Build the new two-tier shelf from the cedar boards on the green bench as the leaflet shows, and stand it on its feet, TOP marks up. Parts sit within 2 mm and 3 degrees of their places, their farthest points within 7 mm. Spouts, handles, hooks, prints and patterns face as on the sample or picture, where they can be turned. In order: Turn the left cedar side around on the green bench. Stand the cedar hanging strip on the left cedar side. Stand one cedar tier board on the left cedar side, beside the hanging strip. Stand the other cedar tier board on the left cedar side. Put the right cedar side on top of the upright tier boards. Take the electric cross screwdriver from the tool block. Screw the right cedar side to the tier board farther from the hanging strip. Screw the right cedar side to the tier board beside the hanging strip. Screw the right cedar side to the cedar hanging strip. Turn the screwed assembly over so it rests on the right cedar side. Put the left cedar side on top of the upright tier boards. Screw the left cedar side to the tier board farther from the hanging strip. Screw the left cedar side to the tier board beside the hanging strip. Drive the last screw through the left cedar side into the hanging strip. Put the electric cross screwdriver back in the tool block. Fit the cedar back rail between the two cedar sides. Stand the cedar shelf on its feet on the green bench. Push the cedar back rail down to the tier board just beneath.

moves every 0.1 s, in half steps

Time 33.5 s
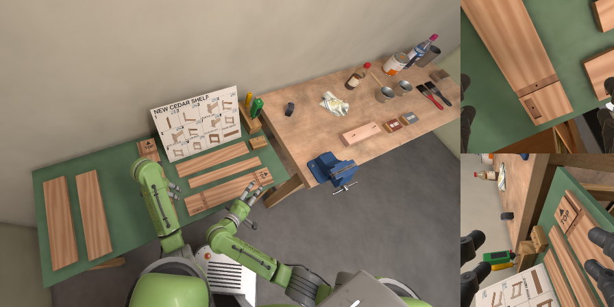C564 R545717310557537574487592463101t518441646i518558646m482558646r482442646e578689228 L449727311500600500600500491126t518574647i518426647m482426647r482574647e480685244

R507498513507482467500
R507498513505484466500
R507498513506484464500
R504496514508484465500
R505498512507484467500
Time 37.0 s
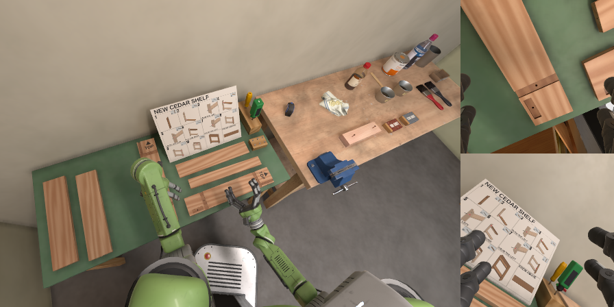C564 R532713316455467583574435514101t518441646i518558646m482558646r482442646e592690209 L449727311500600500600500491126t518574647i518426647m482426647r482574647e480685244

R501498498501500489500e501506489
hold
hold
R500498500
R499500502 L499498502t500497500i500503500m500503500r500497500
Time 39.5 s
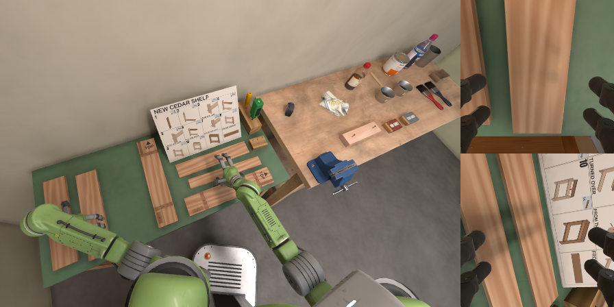C564 R513733345463568563486429569101t518441646i518558646m482558646r482442646e575679240 L379738275501600500592499540101t518558646i518442647m482442647r482558647e450686247

R520504484472494477500
R522504478472496477500
R524504474472496477500
R523506472471496479500
R524506470470496481500
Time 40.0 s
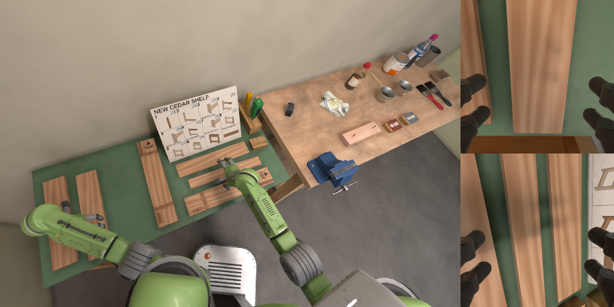C564 R518735340475586544472450582101t518441646i518558646m482558646r482442646e571674246 L379737275500600500591500540101t518558646i518442647m482442647r482558647e450686247

R525506468468496480500
R525506464468496480500
R523506463470496481500
R521508463469496482500 L502498497
R520506465469498482500
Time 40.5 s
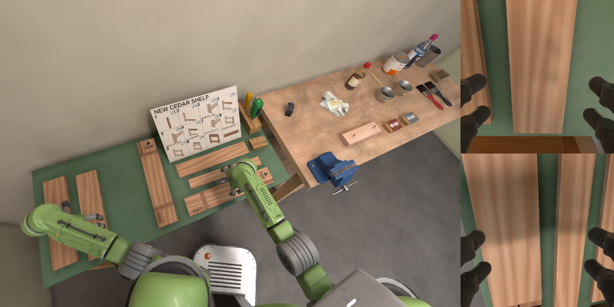C564 R525738329492599514462484591101t518441646i518558646m482558646r482442646e567669253 L379737275500600500592500540101t518558646i518442647m482442647r482558647e450686247

R517504470476500486500
R511504476483498490500
R505502487490498494500
R503498495497500498500
hold
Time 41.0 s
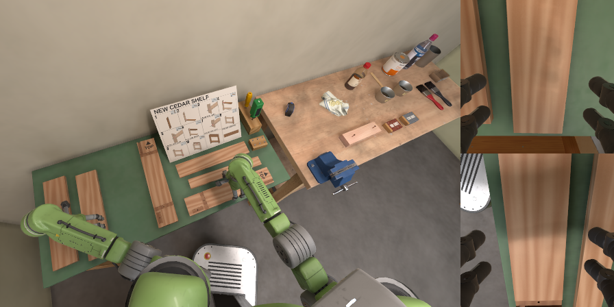C564 R527739325500600500460500592101t518441646i518558646m482558646r482442646e565666258 L379737275500600500592500540101t518558646i518442647m482442647r482558647e450686247

hold
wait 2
R502500497
L502496497
R502498497
hold
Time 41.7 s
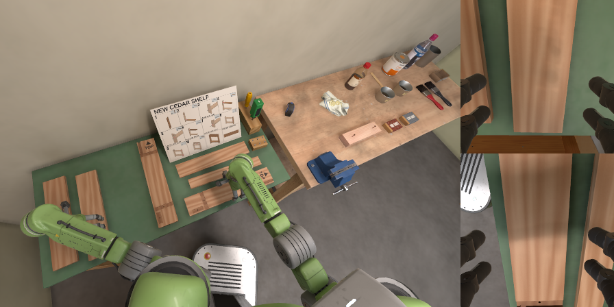C564 R527739324500600500460500592101t518441646i518558646m482558646r482442646e565666257 L379737274500600500591500540101t518558646i518442647m482442647r482558647e450686247

hold
hold
R501516498e498516503 Le497498501
R501536498
R501552498
R500556500 L503498499
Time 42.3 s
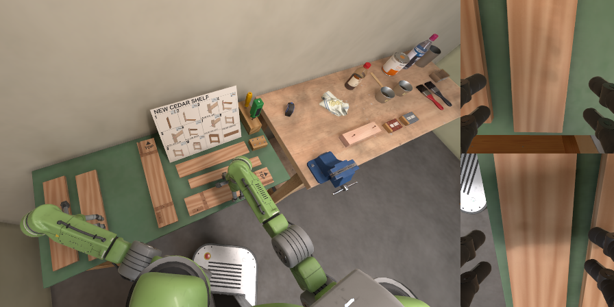C564 R527746324500600500460500592101t518441646i518558646m482558646r482442646e565670258 L379737274500600500592500540101t518558646i518442647m482442647r482558647e450686247

R501550498500500500500
R501538498
R501528498
R502524497
R502514497
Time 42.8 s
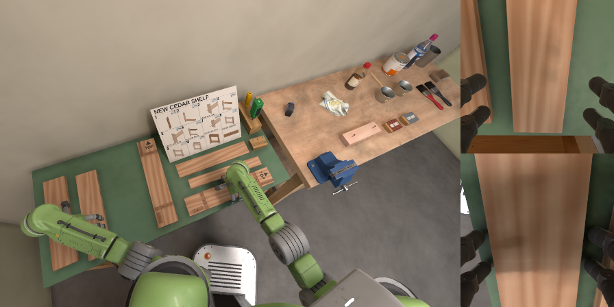C564 R527756324500600500460500592101t518441646i518558646m482558646r482442646e564674259 L379737274500600500592500540101t518558646i518442647m482442647r482558647e451686247

hold
hold
hold
Rt500508500i500494500m500494500r500506500
hold
hold
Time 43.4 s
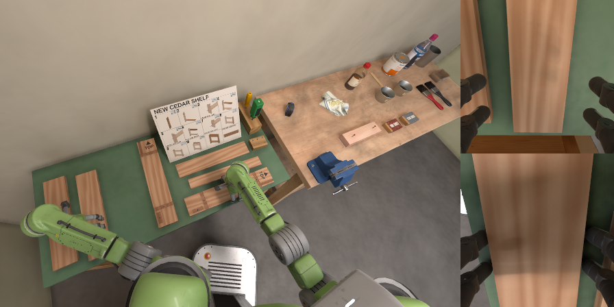C564 R527756325500600500460500592093t518447646i518556646m482556646r482443646e564674259 L379737274500600500592500540101t518558646i518442647m482442647r482558647e450686247

Rt500501501i500493501m500494501r500507501
Rt500496501m500494501r500507501
Rt500496500i500494500m500494500
Ri500495500m500495500r500506500
Ri500495500m500495500
Rt500502500i500499500m500499500r500502500
Rt500514501i500482500m500482500r500518501
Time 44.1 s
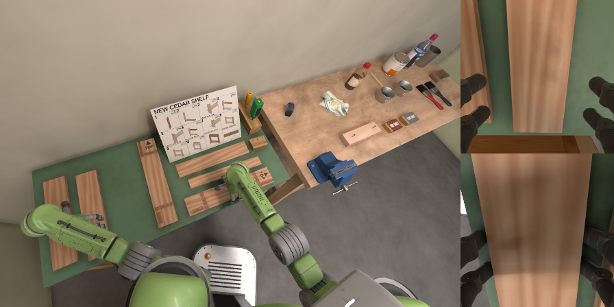C564 R527756325500600500460500592089t518445647i518550646m482550646r482447646e564674259 L379737274500600500592500540101t518558646i518442647m482442647r482558647e450686247

Rt500526499i500465496m500465496r500535497
Rt500533496i500454490m500453490r500548491
hold
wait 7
R502492497
R502468497e504506493 Le499498502
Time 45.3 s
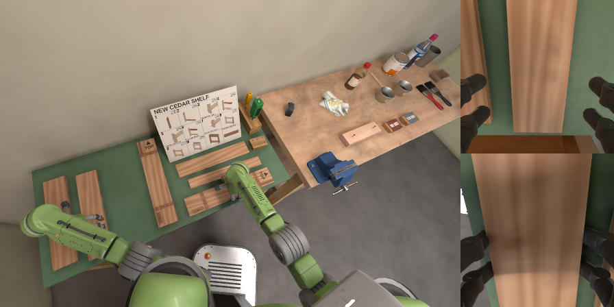C564 R527756324500600500460500592082t518449647i518548647m482548647r482449646e564674259 L379737274500600500592500540101t518558646i518442647m482442647r482558647e450686247

R501440498500494500500e505508491 Le500496500
R502426497498486499500
R499436497497476496500
R498462499496468495500
R498484499496464495500
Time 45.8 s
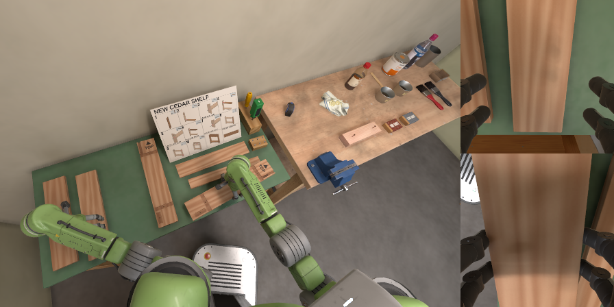C564 R527742324502600498446503584082t518449647i518548646m482548647r482449646e564673259 L379737274500600500592500540101t518558646i518442647m482442647r482558647e451685247

R500492500495464497500
R501492498494462499500
R503492499494462499500
R504492497496464500500
R503490499495464502500
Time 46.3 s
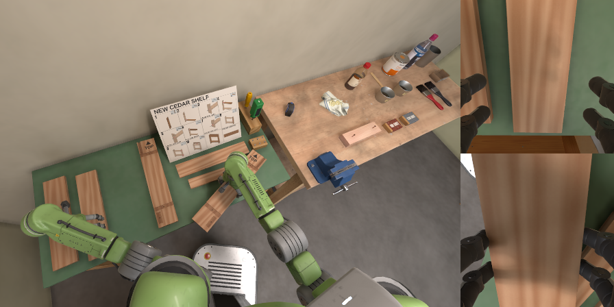C564 R527741324505600495421507560082t518449647i518548646m482548647r482449646e562672261 L379737274500600500592500540101t518558646i518442647m482442647r482558647e451685247

R504490497495464502500
R504490500495464504500
R503490502495464504500
R504490500495464504500
R507492499494464506500
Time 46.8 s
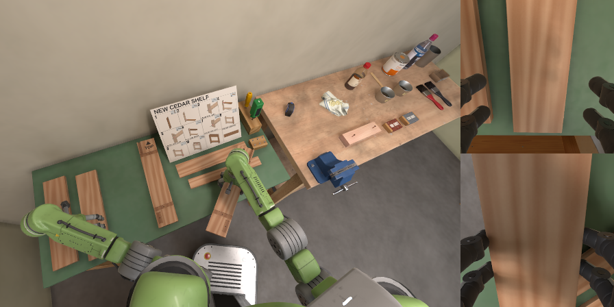C564 R527739325505600491405507530082t518449647i518548646m482548647r482449646e562672263 L379737274500600500592500540101t518558646i518442647m482442647r482558647e451685247

R507492499496464507500
R506492501496464507500
R506492501495464509500
R506492501497464510500
R508492502497464510500
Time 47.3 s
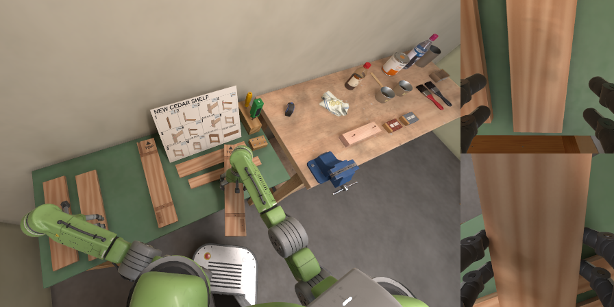C564 R528738326501599488400500496082t518449647i518548646m482548647r482449646e563673264 L379737274500600500592500540101t518558646i518442647m482442647r482558647e451685247

R508494502497464510500
R508494502500464509500
R507494499500464509500
R507496499500464509500
R506496501501464510500
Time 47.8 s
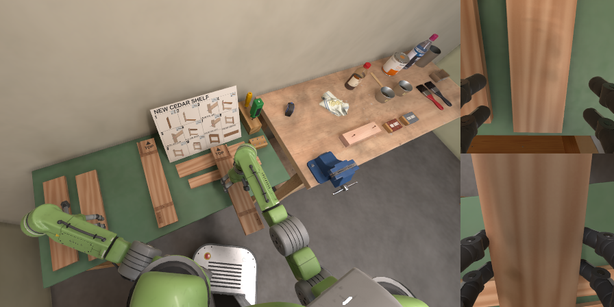C564 R530737326497599486406492466082t518449647i518548646m482548647r482449646e565674265 L379737274500600500592500540101t518558646i518442647m482442647r482558647e451685247

R506498501501464510500
R504498500501464510500
R504498500503466511500
R505498498504466509500
R505500498505464507500
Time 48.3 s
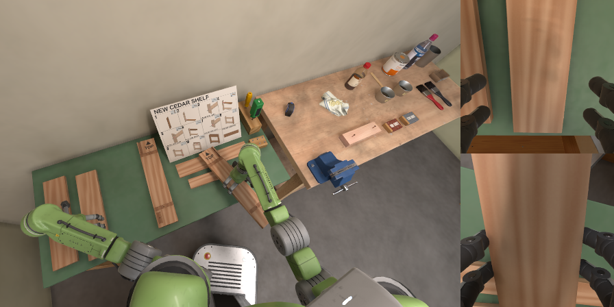C564 R531738327492599486426484434082t518449647i518548646m482548647r482449646e566676265 L379737274500600500592500540101t518558646i518442647m482442647r482558647e451685247

R504502497505464507500
R502502497505464507500
R502504497506464506500
R501504498506464506500
R501504498506464506500
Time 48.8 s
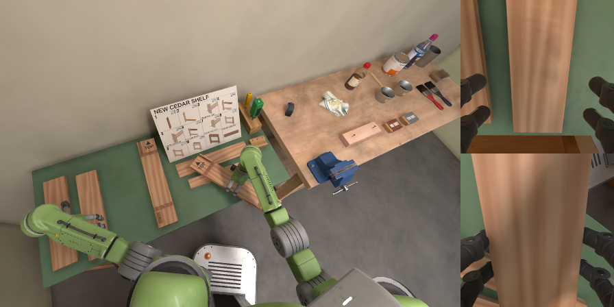C564 R531739327491599487451484414082t518449647i518548646m482548647r482449646e567680263 L379737274500600500592500540101t518558646i518442647m482442647r482558647e451685247

R500506496507464504500
R500506496508464502500
R498506495508464502500
R497508494506462501500
R497508494507462499500
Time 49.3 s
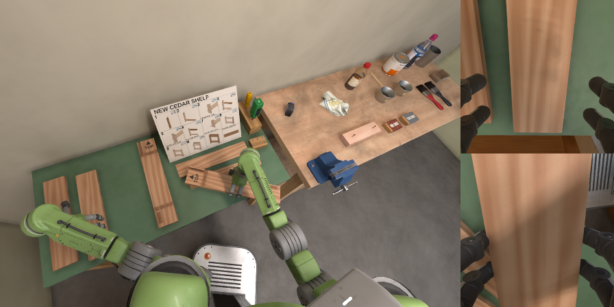C564 R530742326492599490487489401082t518449647i518548646m482548647r482449646e567684262 L379737274500600500592500540101t518558646i518442647m482442647r482558647e451685247

R497508494510464499500
R497510494510464499500
R498510492508464498500
R496508491506464497500
R496512491506466497500
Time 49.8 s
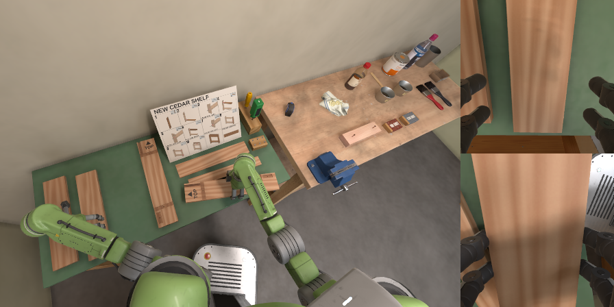C564 R529745325497600496521497402082t518449647i518548646m482548647r482449646e566688259 L379737274500600500592500540101t518558646i518442647m482442647r482558647e451685247

R493514492507466495500
R498524492506472497500
R498536495505482498500
R500542496503492499500
R501530498
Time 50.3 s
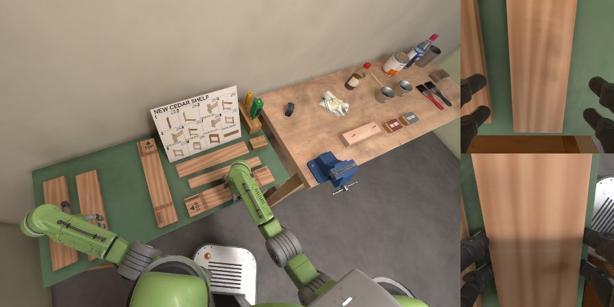C564 R528753324500600500541500409082t518449647i518548646m482548647r482449646e566693256 L379737274500600500592500540101t518558646i518442647m482442647r482558647e451685247

R501516498
R502506497
hold
hold
R501502498t500523498i500465494m500465494r500536495
Rt500508500i500488500m500488500r500512500
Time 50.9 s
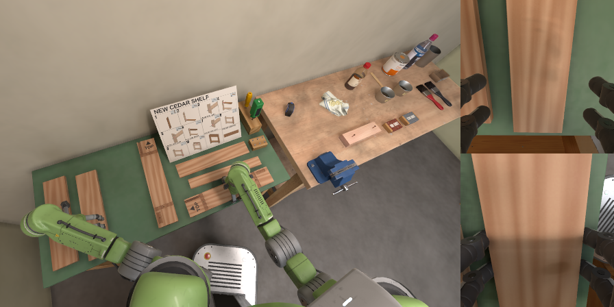C564 R528756324500600500541500409082t518449647i518548646m482548647r482449646e566693257 L379737274500600500592500540101t518558646i518442647m482442647r482558647e451685247

Rt500499500i500501500m500500501r500499500
Rt500499500m500501500r500499500
Rt500499500i500502500m500502500r500499500
Rt500499500i500502500m500502500r500499500
Rt500495500i500506500m500506500r500495500
Rt500493500i500511500m500511500r500492500
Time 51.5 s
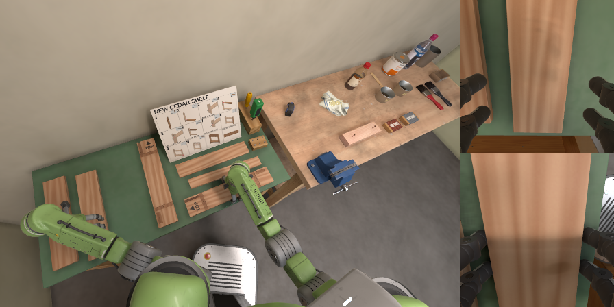C564 R528756324500600500541500409090t518445647i518551646m482550647r482445646e566693257 L379737274500600500592500540101t518558646i518442647m482442647r482558647e451685247

Rt500495500i500511500m500512500r500494500
Rt500499500i500509500m500510500r500499501
R504500497i500504500m500506499r500501500
Ri500499500m500502499r500502500
Ri500497500m500497500
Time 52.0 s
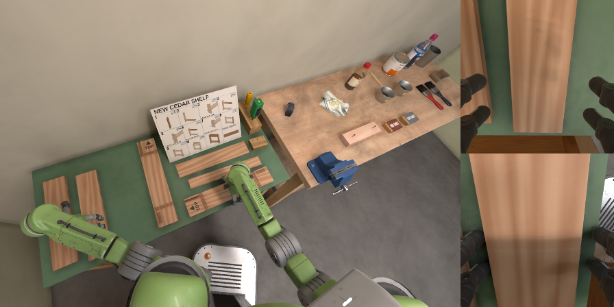C564 R528756324500600500541500409104t518441647i518561647m482563646r482441647e566693256 L379737274500600500592500540101t518558646i518442647m482442647r482558647e451685247

Ri500496500m500496500r500502500
Rr500501500
Rm500498500
R501498498
R501488498
R501474498
R501466498
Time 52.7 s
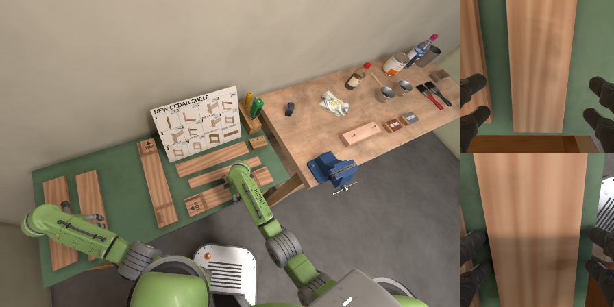C564 R528754324500600500541500409101t518441647i518559647m482559646r482442646e566693256 L379737274500600500592500540101t518558646i518442647m482442647r482558647e451685247

R501462498
R502460497
R502462497
R503478499
R501492498
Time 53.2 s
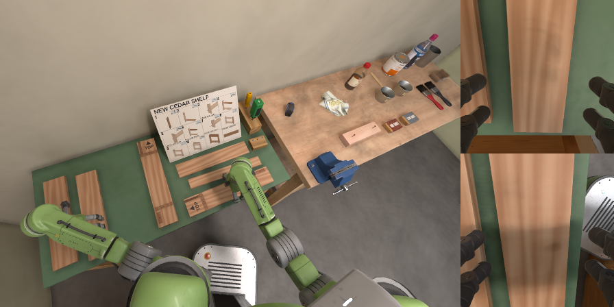C564 R528745324500600500541501409101t518441647i518559647m482559646r482442646e566690257 L379737274500600500592500540101t518558646i518442647m482442647r482558647e451685247

hold
hold
hold
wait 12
R483492509t500503500i500496500m500495500r500504500e487480515 Le500490500
R462486522t500509500i500490500m500489500r500510500e473472531
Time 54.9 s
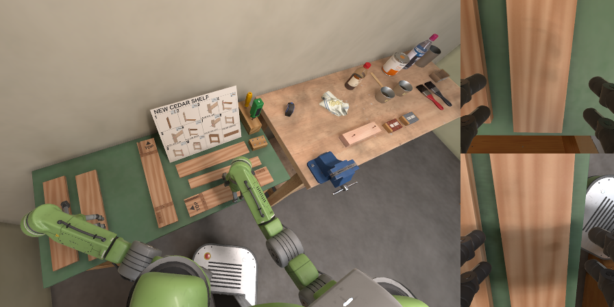C564 R528745324500600500541500409101t518441647i518558647m482559646r482442646e565688258 L379737274500600500592500540101t518558646i518442647m482442647r482558647e451685247

R438482536500502500500t500511500i500488500m500487500r500513500
R424486545500504500500t500509500i500488500m500487500r500513500
R417480550500504500500t500506500i500488500m500489500r500511500
R420480544500504500500t500504500i500495500m500494500r500505500
R435480537502504501500t500505500i500495500m500496500r500504500
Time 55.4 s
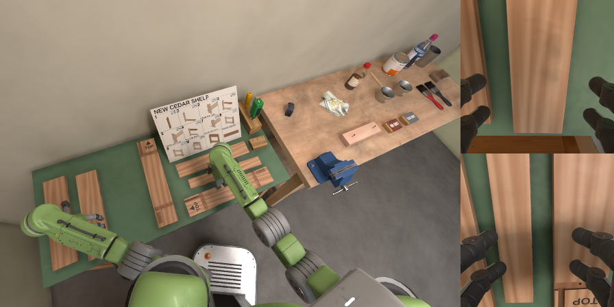C564 R509741335501600499539499408072t518454647i518542647m482542646r482458646e550677273 L379737275500600500592500540101t518558646i518442647m482442647r482558647e451684247

R454482525503502502500t500502500i500499500m500499500r500501500
R480488512t500504500i500487499m500487499r500513499
R495494502t500502500i500499500m500499500r500501500
Rt500505500i500494500m500494500r500506500
Rt500502500i500505501m500505501r500495501
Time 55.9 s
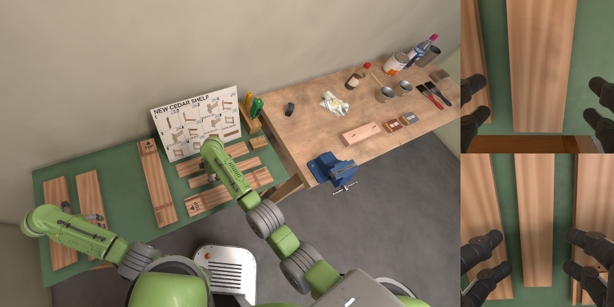C564 R500738340500600500538500407060t518459647i518536646m482535646r482465646e546672277 L379737274500600500592500540101t518558646i518442647m482442647r482558647e451684247

R503502499i500503500
R503518499i500504500r500496500
R503534499
R501548498502502501500
R500556500
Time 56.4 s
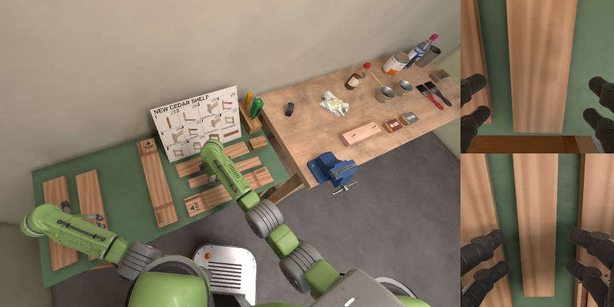C564 R500745341500600500537500407062t518461647i518539647m482539647r482461647e545674278 L379737274500600500592500540101t518558646i518442647m482442647r482558647e451684247

R501552498
R503536499
R503528499
R501522498
R502512497
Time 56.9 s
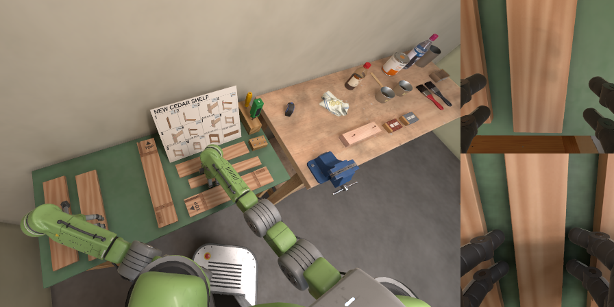C564 R500755341500600500537500407062t518461647i518539647m482539647r482461647e545677279 L379737274500600500592500540101t518558646i518442647m482442647r482558647e451684247

hold
hold
Rt500505500i500495500m500495500r500505500
hold
Rt500505500i500495500r500505500
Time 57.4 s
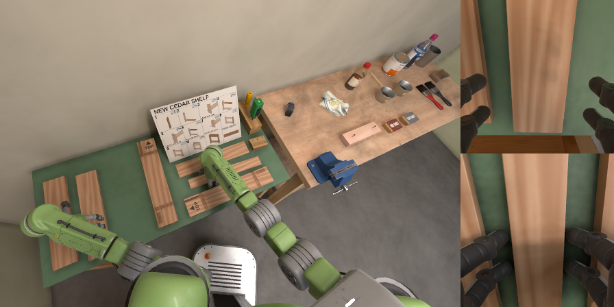C564 R500756341500600500537500407055t518465647i518536647m482536647r482465647e545677279 L379737274500600500592500540101t518558646i518442647m482442647r482558647e451684247

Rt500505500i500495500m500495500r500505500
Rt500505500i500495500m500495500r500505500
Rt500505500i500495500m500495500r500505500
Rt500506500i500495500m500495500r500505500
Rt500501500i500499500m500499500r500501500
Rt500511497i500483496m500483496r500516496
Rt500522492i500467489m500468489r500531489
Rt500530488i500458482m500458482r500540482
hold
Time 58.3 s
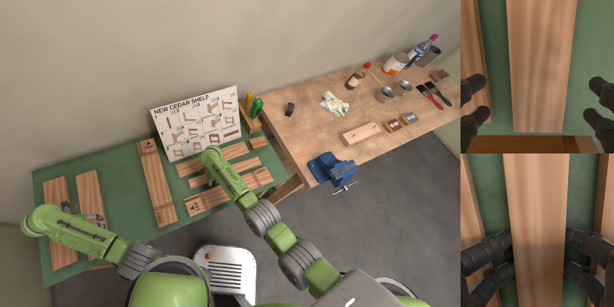C564 R500756341500600500537500407044t518472646i518531646m482532646r482472646e545677279 L379737274500600500592500540101t518558646i518442647m482442647r482558647e451684247

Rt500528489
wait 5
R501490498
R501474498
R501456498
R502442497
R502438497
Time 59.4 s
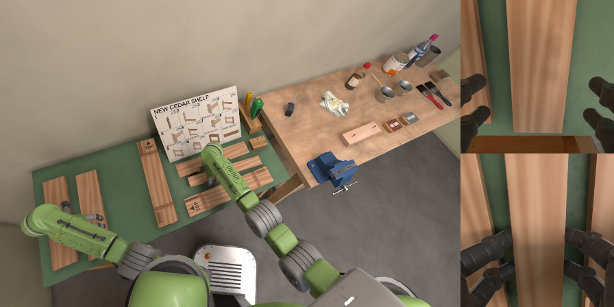C564 R500750341499600501537501407043t518472646i518531646m482531646r482472646e546676278 L379737275500600500592500540101t518558646i518442647m482442647r482558647e451684247

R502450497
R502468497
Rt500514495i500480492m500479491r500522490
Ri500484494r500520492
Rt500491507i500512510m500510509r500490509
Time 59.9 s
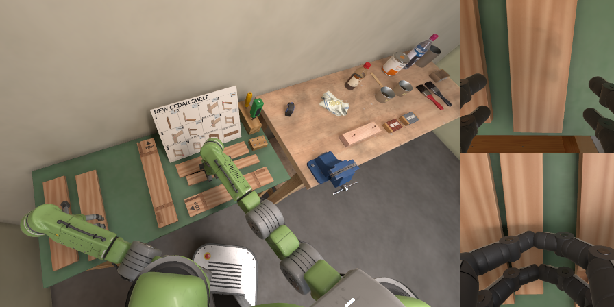C564 R500741341500600501537501407000t518493640i518503638m482506639r482496639e546673277 L379737274500600500591500540101t518558646i518442647m482442647r482558647e451684247

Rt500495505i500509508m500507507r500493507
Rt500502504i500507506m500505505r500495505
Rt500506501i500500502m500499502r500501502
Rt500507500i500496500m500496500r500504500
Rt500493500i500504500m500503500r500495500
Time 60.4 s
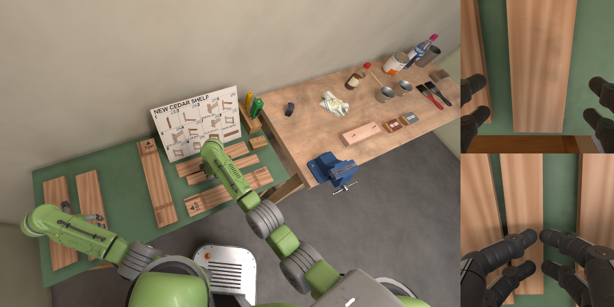C564 R500741341500600501537501407000t518494647i518509646m482511647r482491647e546673277 L379737274500600500592500540101t518558646i518442647m482442647r482558647e451684247

Rt500486500i500511500m500510500r500488500
Rt500481500i500517500m500516500r500483500
Rt500482500i500519500m500518500r500481500
Rt500482500i500519500m500519500r500481500
Rt500487500i500514500m500514500r500486500
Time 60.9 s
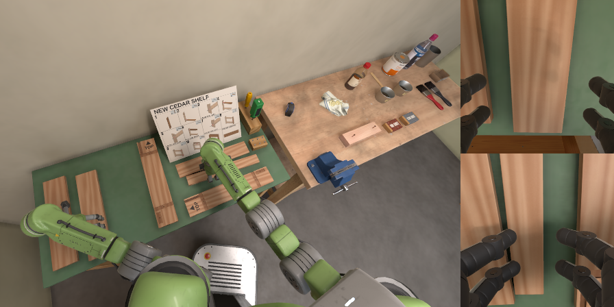C564 R500741341500600501537501407044t518470647i518529646m482529647r482471647e546673277 L379737274500600500592500540101t518558646i518442647m482442647r482558647e451684247

hold
Rr500496500
hold
hold
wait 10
R500504500
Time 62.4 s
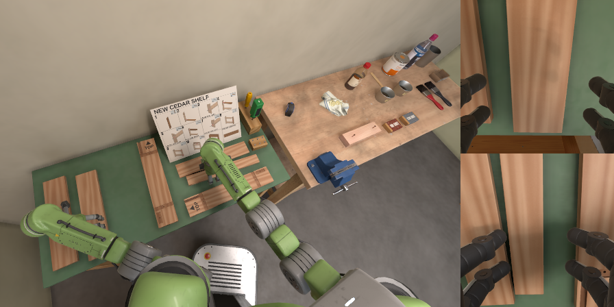C564 R500741341500600501537501407059t518462647i518537646m482537646r482462647e546673277 L379737274500600500592500540101t518558646i518442647m482442647r482558647e451684247

R492522509
R489538515
R491546511500500500500
R495542504
R500534500
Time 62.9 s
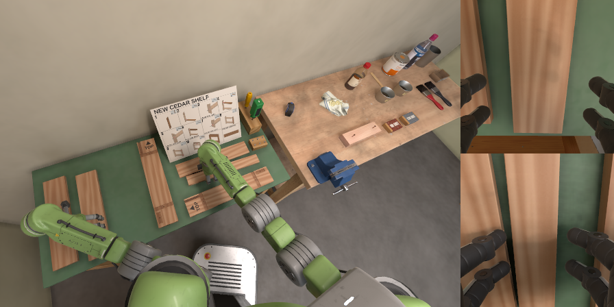C564 R498751344500600500537500407059t518462647i518537646m482537646r482462647e542672282 L379737275500600500592500540101t518558646i518442647m482442647r482558647e451684247

R502522497
R503510495
R504502493
R506502490
R506504485
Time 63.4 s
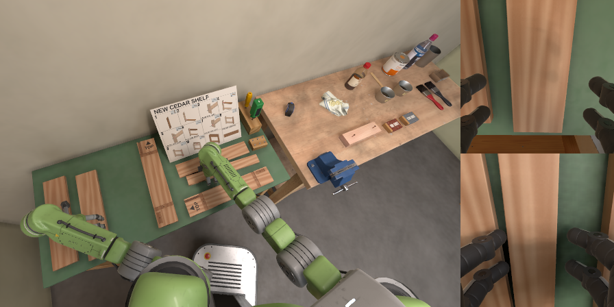C564 R498754343500600501537501407059t518462647i518537646m482537646r482461646e543673281 L379737274500600500591500540101t518558646i518442647m482442647r482558647e451684247

R507506483
R506506485
R506508490
R504506493
hold
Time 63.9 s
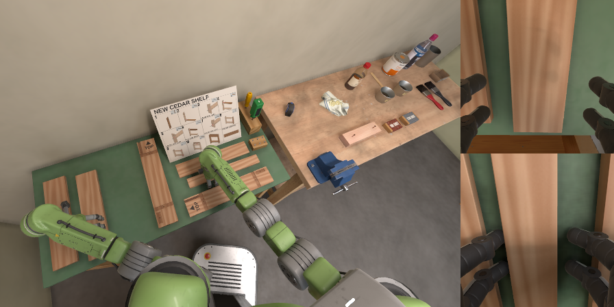C564 R499756341500600500537500407060t518462647i518537646m482537646r482462647e544676279 L379737274500600500591500540101t518558646i518442647m482442647r482558647e451684247

hold
Rt500502500i500499500m500499500r500502500
R501502498t500505500i500495500m500495500r500505500
Rt500505500
Rt500505500r500505500
R504502497t500500499i500495500m500495500r500505500
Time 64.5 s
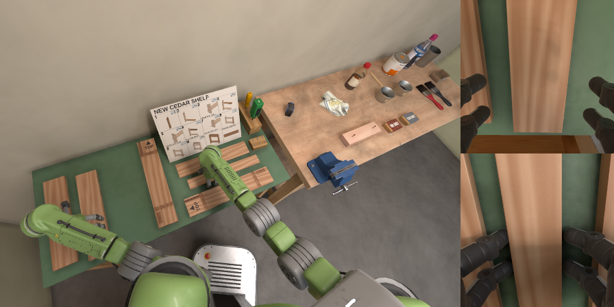C564 R499756341500600500537500407052t518466647i518534646m482534646r482465647e544676279 L379737274500600500592500540101t518558646i518442647m482442647r482558647e451684247

Rt500499500i500495500m500495500r500505500
Rr500505500
Ri500495500m500495500r500505500
Ri500495500m500501500r500501500
Rt500503499i500497499m500496499r500504499
Rt500515497i500481495m500480495r500521495
Rt500525492i500467487m500466488r500535487
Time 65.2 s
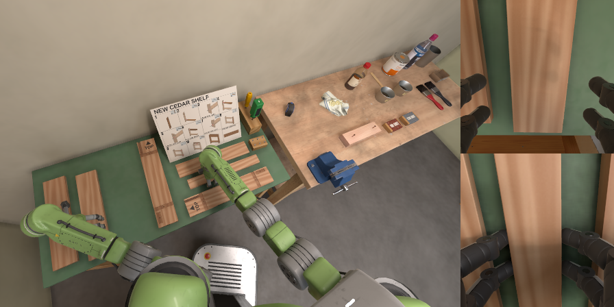C564 R499756341500600500537500407045t518468646i518529646m482530646r482469646e544676279 L379737274500600500592500540101t518558646i518442647m482442647r482558647e451684247

Rt500529490i500460482m500460483r500542482
hold
Rm500460483
Rr500540483
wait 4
R502476497
R502450497
R501436498
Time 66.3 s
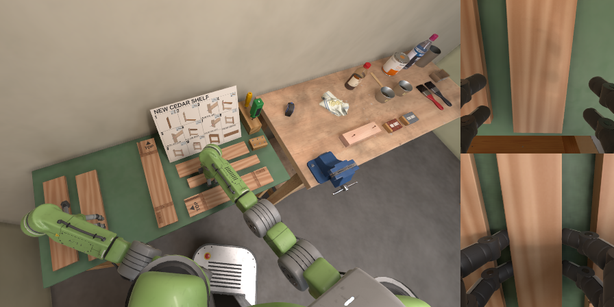C564 R499753341500600500537500407043t518469646i518528646m482530646r482470646e544676278 L379737275500600500592500540101t518558646i518442647m482442647r482558647e451684247

R504442497
R502462497
hold
hold
R503498499
